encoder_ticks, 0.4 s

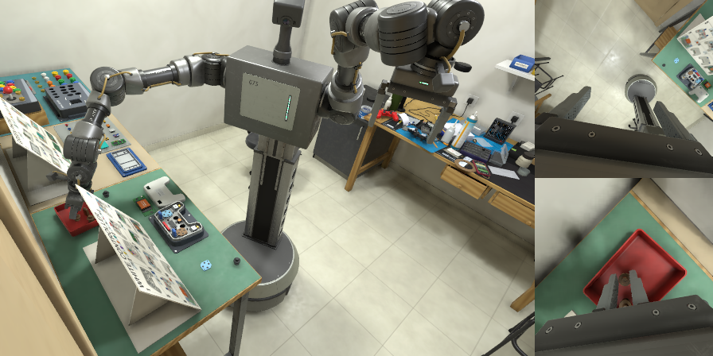R joints 89 39 -122 67 -58 -8 -1, 626 -493 41, 19 -29 -94, -84 -54 0, 21. L joints 146 -6 141 61 -80 115 69, 481 411 617, 0 0 -100, 0 -100 0, 110. Torso joints 813. Camera 1126 328 914, -74 -21 -63, -37 92 12
3060,2491,655,2809,1385,1952,2031,21,3711,1985,3654,2738,1137,3353,2835,110,813

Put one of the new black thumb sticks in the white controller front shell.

3081,2504,659,2837,1366,1948,2038,26,3712,1985,3654,2739,1136,3353,2834,110,813
